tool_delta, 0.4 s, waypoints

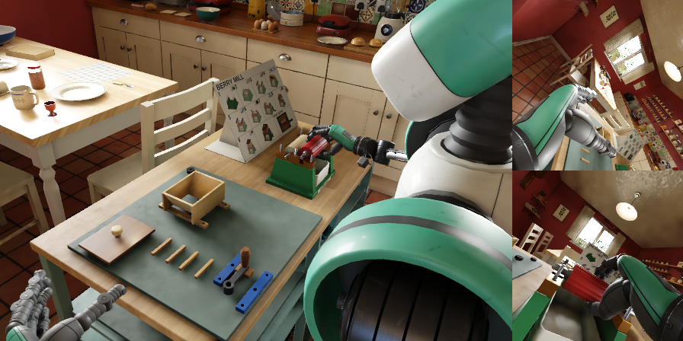R 221 602 1150, -68 62 38, -52 -78 34, 44, tips 16 13 125, 24 72 125, 6 72 125, -10 43 56, -22 42 51. L -213 415 364, 22 -8 97, 97 -12 -23, 96, tips 15 12 123, 21 -106 124, 4 -106 125, -13 -107 122, -28 -104 102. Base. Camera 738, 3 52 85, 100 -5 0

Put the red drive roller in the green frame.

R499499501500499499485t504537491i498484496m499485495r500500500l500500500 L500500499 B500500500
